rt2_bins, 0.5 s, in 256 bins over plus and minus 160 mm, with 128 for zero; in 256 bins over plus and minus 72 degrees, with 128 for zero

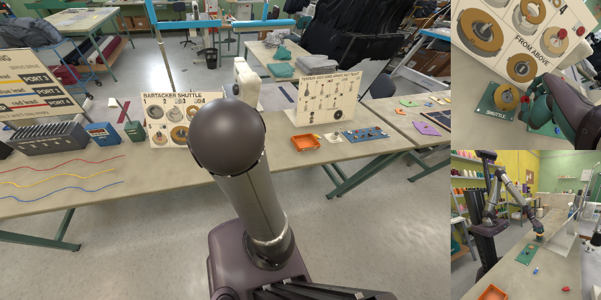R 516 90 78, 0 0 -100, 98 -19 0, 7, tips 18 31 107, 18 61 108, 6 45 62, -10 43 56, -22 41 51. Camera 16 139 675, 62 -13 -78, -21 -98 0

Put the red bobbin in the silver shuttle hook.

0 131 141 119 128 128 139 255 128 128 128 128 128 128 128 128 128 128 128 128 128 128 128
